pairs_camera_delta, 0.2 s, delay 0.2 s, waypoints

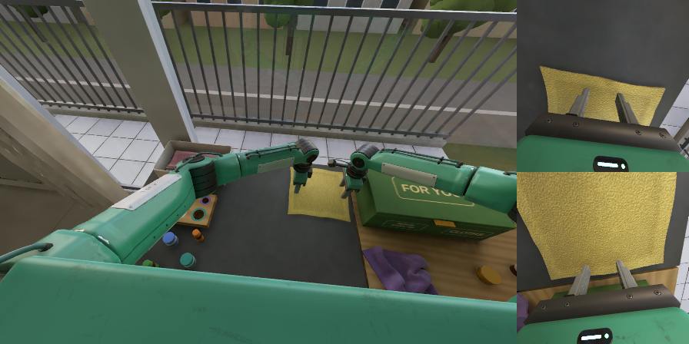R 361 77 806, 0 62 79, 14 -78 61, 50. L 166 57 823, 1 63 78, 15 -77 62, 50. Base. Head 5 52. Camera 723, 0 -61 -79

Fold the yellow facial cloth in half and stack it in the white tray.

R: position x=+1 y=+12 z=+18 rotation rx=+0.5 ry=+0.2 rz=+0.4 | L: position x=+0 y=+13 z=+18 rotation rx=+0.0 ry=+0.2 rz=+0.3 | base forward=+0 left=+0 turn_left=+0.0 | head pan=+0.5 tilt=+0.0
